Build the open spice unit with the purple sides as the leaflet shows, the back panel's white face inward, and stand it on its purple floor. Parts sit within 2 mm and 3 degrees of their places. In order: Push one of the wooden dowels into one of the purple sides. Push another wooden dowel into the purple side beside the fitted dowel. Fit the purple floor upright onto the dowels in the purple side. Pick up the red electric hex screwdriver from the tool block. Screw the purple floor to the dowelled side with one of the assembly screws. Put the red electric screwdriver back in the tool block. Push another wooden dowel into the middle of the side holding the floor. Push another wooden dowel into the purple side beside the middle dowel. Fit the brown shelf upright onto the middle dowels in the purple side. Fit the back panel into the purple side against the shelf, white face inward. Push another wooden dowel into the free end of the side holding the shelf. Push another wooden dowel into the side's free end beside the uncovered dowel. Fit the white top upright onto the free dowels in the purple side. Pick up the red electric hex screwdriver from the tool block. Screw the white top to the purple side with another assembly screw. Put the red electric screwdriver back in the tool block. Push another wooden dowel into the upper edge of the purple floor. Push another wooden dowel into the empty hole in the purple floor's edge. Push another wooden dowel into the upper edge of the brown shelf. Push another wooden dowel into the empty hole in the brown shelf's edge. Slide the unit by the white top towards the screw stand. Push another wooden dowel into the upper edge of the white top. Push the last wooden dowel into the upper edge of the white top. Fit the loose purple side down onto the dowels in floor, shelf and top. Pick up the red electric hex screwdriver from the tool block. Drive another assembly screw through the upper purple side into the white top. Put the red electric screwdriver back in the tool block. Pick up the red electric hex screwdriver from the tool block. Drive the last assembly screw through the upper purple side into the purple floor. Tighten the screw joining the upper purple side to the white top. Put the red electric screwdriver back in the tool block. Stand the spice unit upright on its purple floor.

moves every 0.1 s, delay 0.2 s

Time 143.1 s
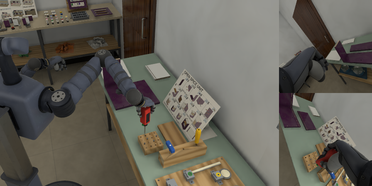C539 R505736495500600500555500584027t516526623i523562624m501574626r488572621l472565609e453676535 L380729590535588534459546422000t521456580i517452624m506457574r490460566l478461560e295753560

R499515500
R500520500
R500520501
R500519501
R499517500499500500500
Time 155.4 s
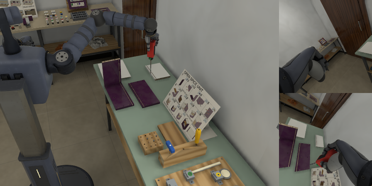C539 R514695603500600500514500599027t515525624i523562624m501574626r487571621l472565609e439646598 L321712630517588545496547412000t521456580i517452624m506457574r490460566l478461560e256737567

B568501499
B570501499
B572501499
B574501498
B575501498
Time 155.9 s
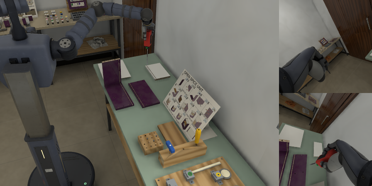C539 R510695635500600500513500599027t515525624i523562624m501574626r487571621l472565609e435646634 L317712662517588545497546411000t521456580i517452624m506457574r490460566l478461560e251737602

B575501498
B575501497
B574501497
B573500497
B572500497
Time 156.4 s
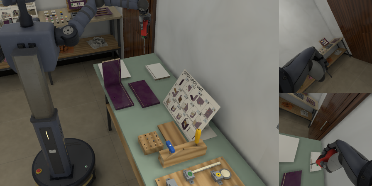C539 R504695680500600500513500599027t515525624i523562624m501574626r487571621l472565609e430646674 L311712706517588545497546411000t521456580i517452624m506457574r490460566l478461560e247737642

B571500498
B569501500
B566500499
B563500498
B560500499
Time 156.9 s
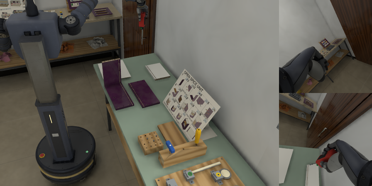C539 R500695718500600500513500599027t515525624i523562624m501574626r487571621l472565609e425646712 L307712745517588545496546411000t521456580i517452624m506457574r490460566l478461560e242737681

B556500500
B552500499
B548500499
B544500500
B539500500
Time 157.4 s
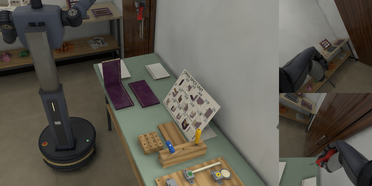C539 R497695748500600499514501599027t515525624i523562624m501574626r487571621l472565609e422646743 L304712776517588545496546411000t521456580i517452624m506457574r490460566l478461560e239737712

B534500500
B529500500
B524500500
B518500500
B512500500
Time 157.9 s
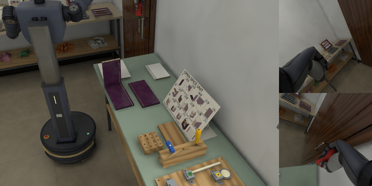C539 R494695769500600499514501599027t515525624i523562624m501574626r487571621l472565609e420646763 L302712797517588545496546411000t521456580i517452624m506457574r490460566l478461560e236737733

B507500500
hold
B500500498
B499500493
B500500487
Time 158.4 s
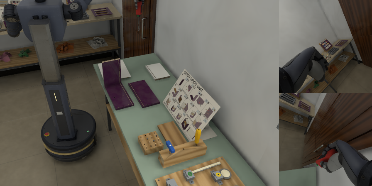C539 R494695774500600499514501599027t515525624i523562624m501574626r487571621l472565609e419646769 L301712803517588545496546411000t521456580i517452624m506457574r490460566l478461560e236737739

B500500481
B500500476
R501499499 B500500472
B500500468
L500500499 B500500463
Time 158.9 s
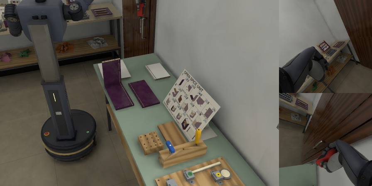C539 R499695765500600500520500598027t515525624i523562624m501574626r487571621l472565609e424646764 L308712803520588544491546412000t521456580i517452624m506457574r490460566l478461560e239737744

Rr502489496l501501500 B500500459
R499498499 B500500454
B500500450
Rl500498500 B500500446
L500499499 B500500443
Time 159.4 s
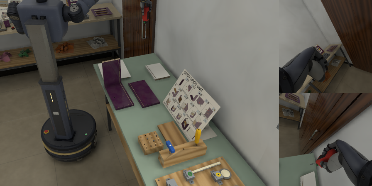C539 R508695742500600500532500595027t515525624i523562624m501574626r487571621l472566609e436646749 L324712805525588541480546414000t521456580i517452624m506457574r490460566l478461560e249737755

B500500439
Rl500501500 B500501436
R499499499 B500501433
B500501429
R499498498 B500501426
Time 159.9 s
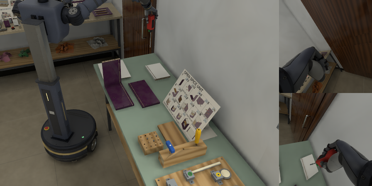C539 R518695697500600500553500585027t515525624i523562624m501574626r487571620l472565609e448646724 L354712802534588534460546421000t521456580i517452624m506457574r490460566l478461560e268737771

B500501424
B501501422
B501501420
L499500500 B500501417
B500501416
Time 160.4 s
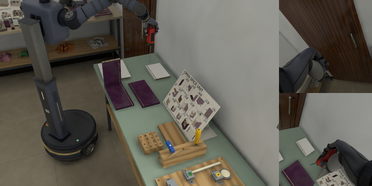C539 R515695643500600500575500567027t515525624i523562624m501574626r487571620l472566609e456646688 L386712790542588524440546435000t521456580i517452624m506457574r490460566l478461560e296737783

L499499499 B500501415
B500501414
B500501413
B501501412
B501501412
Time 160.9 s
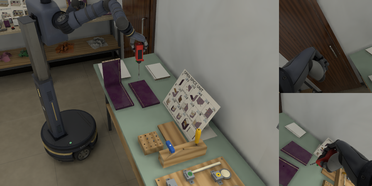C539 R495695586500600500592500540027t515525624i523562624m501574626r487571620l472566609e452646648 L418712766547588509422546457000t521456580i517452624m506457574r490460566l478461560e330737788

B501501412
B501501412
B501501412
B500501413
B500501415
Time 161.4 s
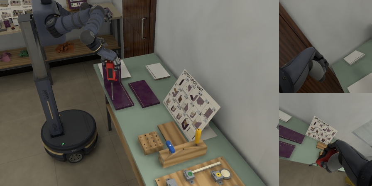C539 R456695537500600500600500508027t515525624i523562624m501574626r487571620l472566609e435646609 L441712732548588493413546484000t521456580i517452624m506457574r490460566l478461560e365737781

B501501417
R499498501 B501501419
B501501420
B501501422
B501501424
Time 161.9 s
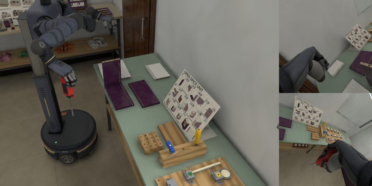C539 R404695504500600500597500477027t515525624i523562624m501574626r487571620l472566609e407646579 L451712693543588479412546513000t521456580i517452624m506457574r490460566l478461560e395737764

B501501426
B501501430
R500498502 B501502433
R501498502 B501502437
L500500502 B501502440
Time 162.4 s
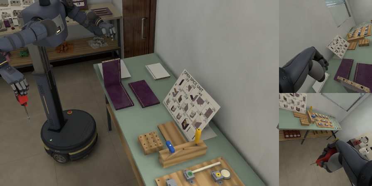C539 R352695489500600500587500450027t515525624i523562624m501574626r487571620l472566609e376646560 L450712658536588468419546537000t521456580i517452624m506457574r490460566l478461560e416737742

B501502443
B501502447
B501502451
R501498501t504544478l500499500 B501502456
B501502460
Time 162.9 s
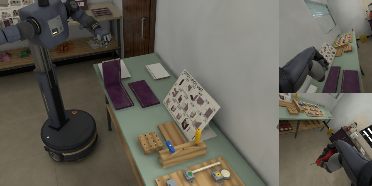C539 R310695488500600500574500432027t515525624i523562624m501574626r487571620l472566609e348646552 L442712631528588461429546554000t521456580i517452624m506457574r490460566l478461560e427737721

L501500502 B501502464
B501502468
R501498501l501501500 B501502473
B501502478
B502502483
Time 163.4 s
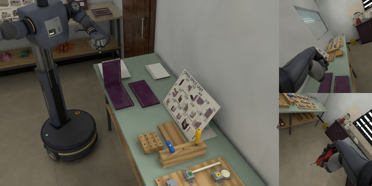C539 R282695493500600500563500422027t515525624i523562624m501574626r487571620l472565609e329646551 L434712615521588457438546563000t521456580i517452624m506457574r490460566l478461560e432737706

R502499501l500499500 L501500502 B502502488
B502502492
B501502496
hold
hold
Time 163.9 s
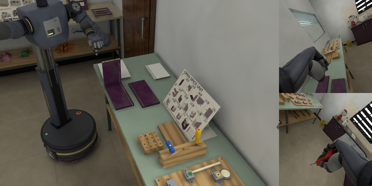C539 R271695496500600500558500419027t515525624i523562624m501574626r487571620l472565609e322646551 L430712609519588456442546567000t521456580i517452624m506457574r490460566l478461560e433737700

hold
hold
hold
Lt500499502i500497501m500500501 B500500500
Lt499501516i499483504m499499512
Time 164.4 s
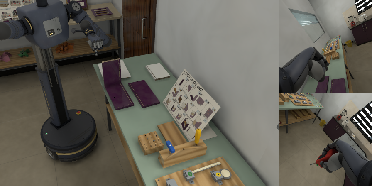C539 R271695496500600500558500419027t515525624i523562624m501574626r487571620l472565609e322646551 L430712609519588456442546567000t521456580i517452624m506457574r490460566l478461560e434737700

Lt497518538i501465505m499490532
Lt495546541i504454501m499461547
Lt495551526i505461496m500441537l501500500
Li503479497m501448518
Lt499518498i504488497
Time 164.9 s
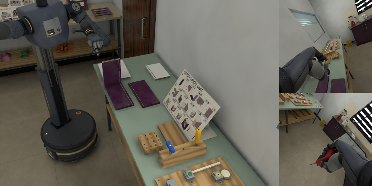C539 R271695496500600500558500419027t515525624i523562624m501574626r487571620l472565609e322646551 L430712609519588456442546567024t518472617i518420629m505447607r490460566l478461560e433737700

Lt500508498m501490499
hold
hold
hold
hold
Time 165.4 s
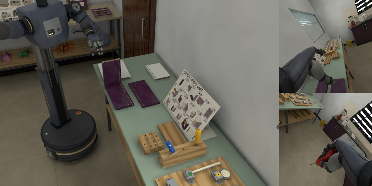C539 R271695496500600500558500419027t515525624i523562624m501574626r487571620l472565609e322646551 L430712609519588456442546567096t515511623i524394624m506394625r490460566l479461560e434737700

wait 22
Rt503544478r502490497
hold
hold
hold
hold
hold
hold
hold
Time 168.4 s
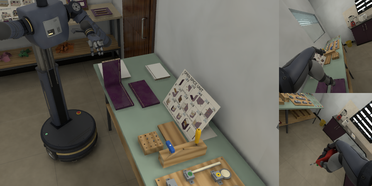C539 R271695496500600500558500419027t515525624i523562624m501574626r488571620l472565609e322646551 L430712609519588456442546567096t515512623i524394624m506394625r490460566l479461560e434737700

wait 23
R483492507500504507500 L501501501501500499500t500494502i500502501m500503501
R465486514500508514500 L502503501503500498500t500483502i500511501m500512500
R457483517500509516500 L502504502503500497500t500483501i500511501m500512500
R458482517501509516500 L502503502503500497500i500512500m500511500
R461480516501509517500 L502503501503500497500t499490500i500511500m500512500
R465479515500509518500e500504498 L503504500503500497500t499486500i500512500m500512500
